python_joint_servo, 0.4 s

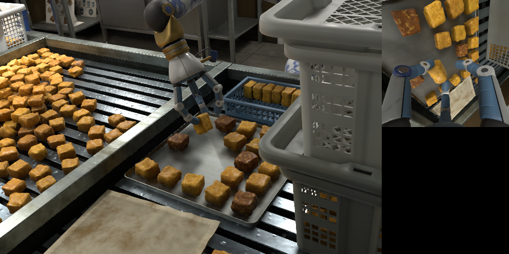R joints 39 59 49 53 -10 78 -49, 660 -80 105, 11 49 -87, 73 56 40, 48, tips 0 -33 147, 27 15 146, -28 17 146. Torso joints 388. Base. Camera 1372 420 590, -68 -52 -51, -56 82 -10
arm.servo_j([0.683, 1.026, 0.848, 0.925, -0.178, 1.358, -0.851])
arm.gripper.move(0.048)
arm.move_thumb(0.000, -0.033, 0.147)
arm.move_index(0.027, 0.015, 0.146)
arm.move_middle(-0.028, 0.017, 0.146)
torso.move(0.388)
base.move(0.000, 0.000, 0.000)

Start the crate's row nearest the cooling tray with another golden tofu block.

arm.servo_j([1.037, 0.884, 1.065, 1.497, 0.013, 1.103, -0.924])
arm.gripper.move(0.046)
arm.move_thumb(0.000, -0.031, 0.146)
arm.move_middle(-0.027, 0.015, 0.146)
torso.move(0.389)
